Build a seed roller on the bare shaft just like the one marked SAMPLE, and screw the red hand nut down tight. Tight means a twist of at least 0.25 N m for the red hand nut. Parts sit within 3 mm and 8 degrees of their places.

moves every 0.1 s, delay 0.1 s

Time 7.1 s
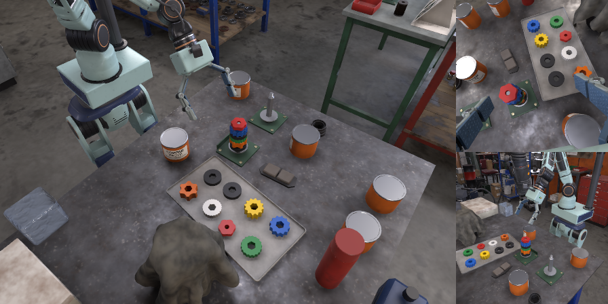C550 R493660426539582458427500432138e390559462

R503505490500501499460
R507510478500502499460
R512506466500502500460
R515500458500503500460
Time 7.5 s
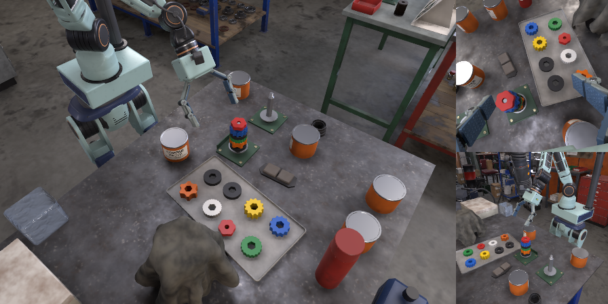C550 R496662420538582458425500433128e392560459

R515503455499503500460e511521467
R515511456499503500468e514523467
R513525463500504500500e518523472
R510536471499504499500e520523476
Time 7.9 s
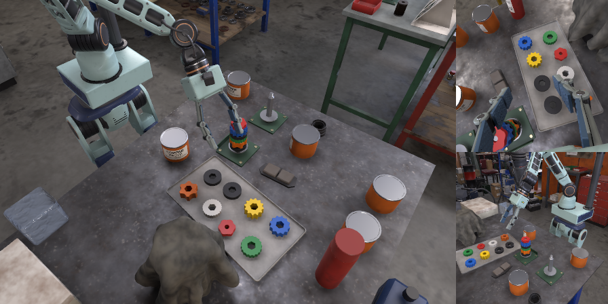C550 R502666401536582456422500437076e397569444

R507543481499504499500e520522480
R504546488499503499500e520521482
R502540494499502500500e516518487
R501529497500502500500
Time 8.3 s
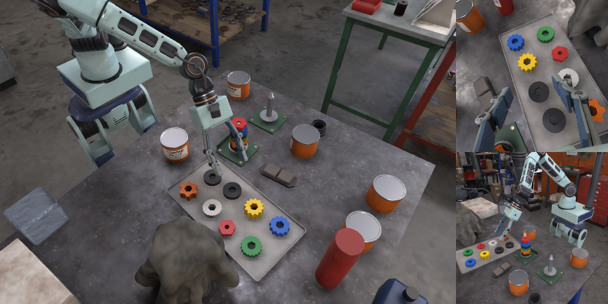C550 R505684394534582454419500441076e406579435

R500515499500501499500
R500504500
hold
hold
